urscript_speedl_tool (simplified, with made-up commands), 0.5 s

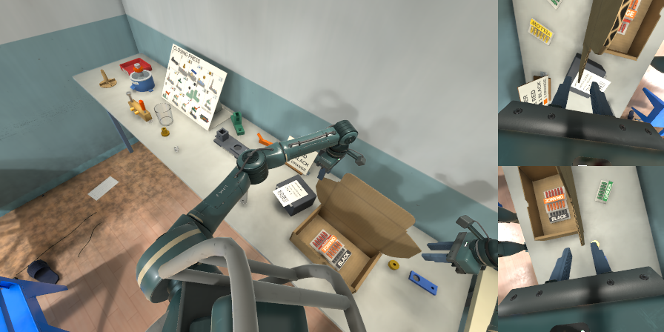R 576 677 232, -29 91 31, 73 0 68, 35. L 310 673 519, 0 100 1, -73 0 -68, 35. Base. Camera 931, 3 78 63, 100 -4 0

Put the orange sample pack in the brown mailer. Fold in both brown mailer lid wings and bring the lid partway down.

right: speedl(in_tool([0.000, 0.000, 0.065, 0.00, 0.00, 0.00]), a=5)
right: rq_move(208)
left: speedl(in_tool([0.000, -0.002, 0.066, 0.00, 0.00, 0.01]), a=5)
left: rq_move(209)
set_base([0.000, 0.000, 0.000])
